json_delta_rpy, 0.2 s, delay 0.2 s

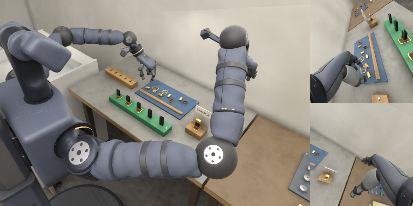R 579 -320 333, 0 0 -100, 100 0 0, 96, tips 15 -12 123, 21 106 124, 4 106 125, -13 107 122, -28 104 102. L 603 142 83, -1 0 -100, -42 91 0, 17, tips 15 -25 124, 15 -69 125, 6 -44 74, -10 -40 66, -21 -39 60. Base. Camera -74 -611 802, 53 54 -66, 73 -68 3

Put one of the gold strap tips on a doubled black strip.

{"left": {"position": {"x": 0.2, "y": 0.4, "z": -3.3}}}
